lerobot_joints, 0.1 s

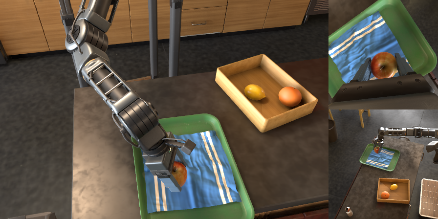R joints 44 55 -66 69 66 -79 135, 974 -63 62, 21 37 -91, 86 -51 -1, 65. Torso joints 478. Camera 1357 -230 750, -65 22 -72, 31 95 0
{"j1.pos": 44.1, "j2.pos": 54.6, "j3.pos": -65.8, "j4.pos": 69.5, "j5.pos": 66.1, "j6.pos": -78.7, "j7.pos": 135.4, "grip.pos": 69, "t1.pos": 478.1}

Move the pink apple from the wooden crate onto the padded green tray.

{"j1.pos": 43.5, "j2.pos": 54.3, "j3.pos": -66.0, "j4.pos": 66.6, "j5.pos": 66.1, "j6.pos": -76.9, "j7.pos": 133.2, "grip.pos": 64, "t1.pos": 477.7}
